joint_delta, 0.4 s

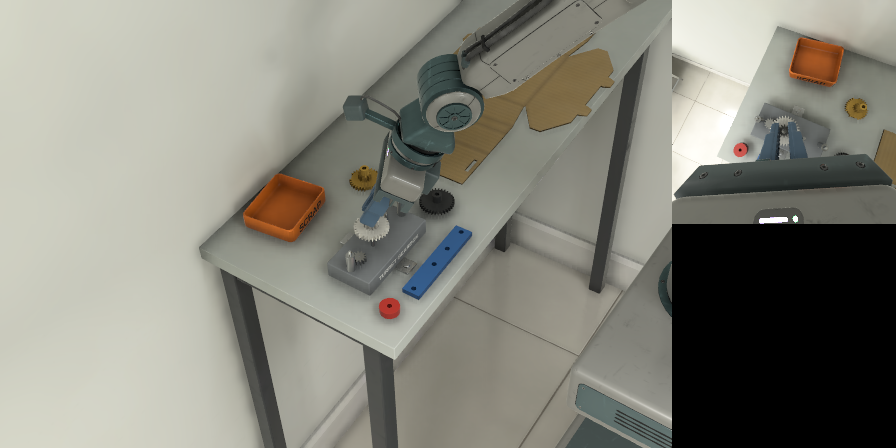R joints -4 7 28 126 -13 22 13, 463 233 92, 40 21 -89, 48 -88 1, 12. Torso joints 370. Camera -96 917 961, 48 -52 -71, -79 -61 -8

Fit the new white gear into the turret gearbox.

R501506500503503492497488
